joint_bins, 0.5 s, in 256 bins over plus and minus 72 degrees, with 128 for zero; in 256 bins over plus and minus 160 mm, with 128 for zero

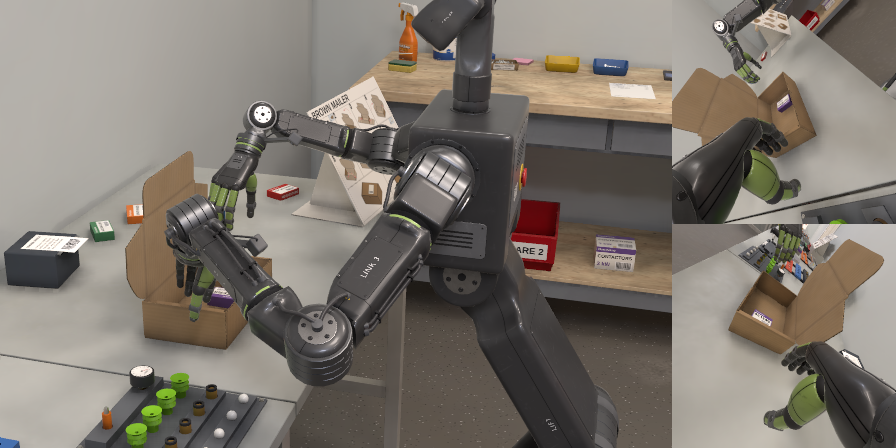R joints 53 40 -39 81 87 -84 -51, 529 -206 953, 1 2 -100, 21 98 2, 72, tips 15 3 125, 21 90 126, 4 91 126, -13 91 121, -28 93 108. L joints 29 58 -19 114 89 -79 -48, 423 250 977, 18 2 -98, -19 98 -2, 52, tips 15 -13 124, 21 -81 125, 4 -80 125, -12 -81 121, -28 -83 109. Torso joints 451. Base. Camera -195 1616 1704, 25 -90 -36, -96 -27 1

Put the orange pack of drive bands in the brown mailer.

134 126 130 107 124 131 124 193 128 128 128 128 128 128 128 128 128 128 128 128 128 128 128 128 128 128 128 128 128 128 139 128 128 128 128 128 128 128 128 128 128 128 128 128 128 128 128 128 128 128
